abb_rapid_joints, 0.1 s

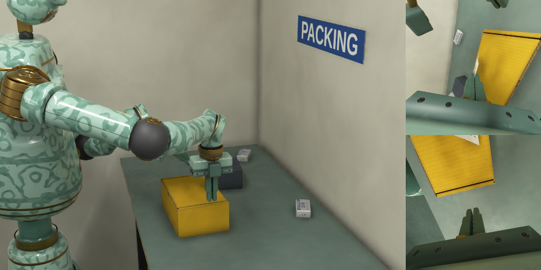R joints 76 32 -88 85 105 -97 -9, 503 -173 144, 0 0 -100, 100 4 0, 4. L joints 24 -7 -47 106 14 -116 -8, 470 -13 197, 70 4 -71, -71 -3 -70, 0. Torso joints 408. Base. Camera 188 -1496 782, 21 93 -32, 97 -22 -2
T_ROB_R: MoveAbsJ [76.1,32.5,-87.9,85.1,105.3,-97.5,-9.3], vmax, fine, tool0;
T_ROB_R: g_MoveTo 3.7;
T_ROB_L: MoveAbsJ [23.8,-7.4,-47.4,105.9,14.0,-116.0,-7.8], vmax, fine, tool0;
T_ROB_L: g_MoveTo 0.0;
Set_torso [408.3];
Set_base [0.0,0.0,0.0];

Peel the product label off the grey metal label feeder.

T_ROB_R: g_MoveTo 6.9;
T_ROB_L: MoveAbsJ [23.7,-6.4,-48.3,104.6,13.3,-113.8,-7.2], vmax, fine, tool0;
Set_base [0.1,-0.1,0.0];
